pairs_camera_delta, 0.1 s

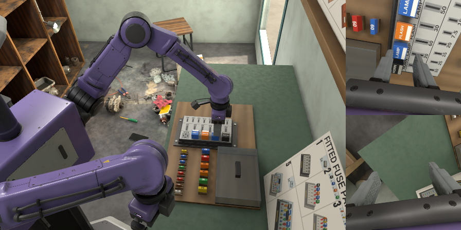R -36 238 642, 7 72 69, 47 -63 61, 94. L 173 53 1100, 5 72 69, 15 -69 71, 40. Base. Camera 905, -7 -72 -69

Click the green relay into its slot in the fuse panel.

R: position x=+0 y=+0 z=+0 | L: position x=+8 y=-42 z=+36 rotation rx=+0.3 ry=-8.3 rz=-0.6 | base forward=+0 left=+0 turn_left=+0.0
